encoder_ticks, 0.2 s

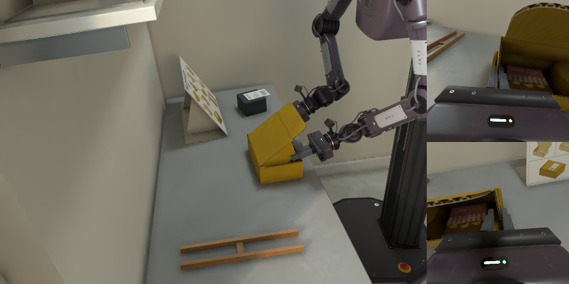R joints 24 28 -109 83 65 -36 53, 404 -62 101, 87 15 -47, 14 -99 -5, 18. L joints -13 14 -62 70 72 2 38, 362 141 93, 95 20 -25, 22 -97 6, 2. Torso joints 888. Base. Camera 474 1177 850, 13 -83 -54, -99 -8 -13
2323,2362,804,2997,2792,1637,2645,18,1896,2205,1347,2847,2868,2069,2485,2,888,0,0,2048

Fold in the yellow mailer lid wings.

2322,2363,805,2999,2792,1635,2644,18,1897,2201,1348,2840,2873,2075,2489,1,888,0,0,2048
